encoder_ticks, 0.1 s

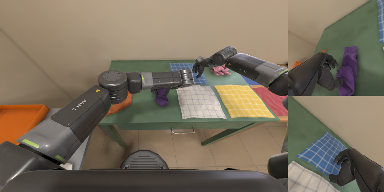R joints 86 54 -94 76 -107 48 -153, 614 -363 953, -1 0 -100, 100 4 -1, 38, tips 15 20 125, 21 74 125, 4 74 125, -13 74 122, -28 76 109. L joints 80 -17 -95 59 52 -105 114, 476 -108 911, -8 9 -99, -75 -67 0, 42, tips 15 -19 124, 21 -76 126, 4 -76 125, -13 -76 122, -27 -78 109. Torso joints 332. Base. Head 0 52. Camera 76 -4 1415, 60 0 -80, 0 -100 0
3030,2658,979,2911,831,2594,309,38,15,20,125,21,74,125,4,74,125,-13,74,122,-28,76,109,2954,1851,961,2716,2636,849,3350,42,15,-19,124,21,-76,126,4,-76,125,-13,-76,122,-27,-78,109,332,0,0,2048,2047,2639

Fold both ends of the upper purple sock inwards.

3030,2658,979,2911,831,2594,310,38,15,20,125,21,73,126,5,73,125,-13,74,121,-28,75,109,2973,1893,983,2801,2638,829,3367,48,15,-15,124,21,-78,126,4,-79,125,-13,-79,122,-27,-80,109,332,0,0,2048,2047,2639
